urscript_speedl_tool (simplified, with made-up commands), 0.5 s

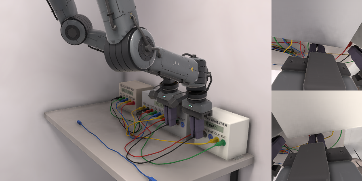R 212 408 1004, 9 99 6, 56 0 -83, 10. L 134 408 1121, 8 100 6, 56 0 -83, 10. Base. Camera 476, 0 25 97, 100 -1 0

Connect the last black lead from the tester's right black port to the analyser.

right: speedl(in_tool([0.086, -0.003, -0.016, 0.03, 0.10, 0.03]), a=5)
right: rq_move(255)
left: speedl(in_tool([0.083, 0.000, -0.013, -0.03, 0.08, -0.04]), a=5)
left: rq_move(255)
set_base([-0.001, 0.000, -0.001])
